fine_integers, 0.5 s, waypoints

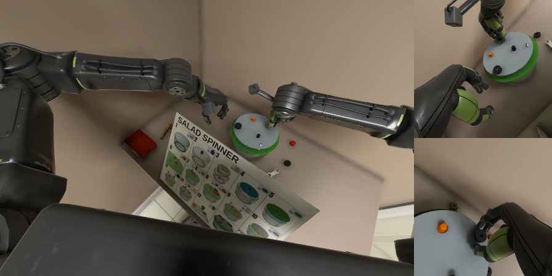R 507 -188 143, -1 0 -100, 86 -52 0, 32, tips 15 23 124, 24 70 126, 6 70 125, -10 41 63, -22 40 58. L 452 37 195, 1 0 -100, -67 74 -1, 34, tips 15 -23 124, 23 -71 125, 6 -71 125, -10 -40 66, -21 -39 60. Base. Head 9 56. Camera 94 11 603, 55 8 -83, 15 -99 0
50676,-18781,14252,-27346,-15400,73,3176,1492,2331,12435,2375,7032,12561,613,6983,12525,-1008,4124,6331,-2172,3981,5838,45185,3663,19547,-11319,29213,-69,3351,1525,-2257,12389,2343,-7104,12506,647,-7111,12529,-977,-4001,6574,-2146,-3862,5957,0,0,0,1498,9781

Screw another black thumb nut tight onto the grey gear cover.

50617,-18770,14299,-17680,-25898,-3,3218,1510,2340,12437,2345,7072,12559,614,7017,12525,-1005,4020,6546,-2158,3877,5959,45173,3602,19585,-11316,29203,-52,3378,1576,-2293,12388,2342,-7099,12509,647,-7110,12495,-980,-4005,6574,-2124,-3858,5966,-1,5,-1,1502,9780
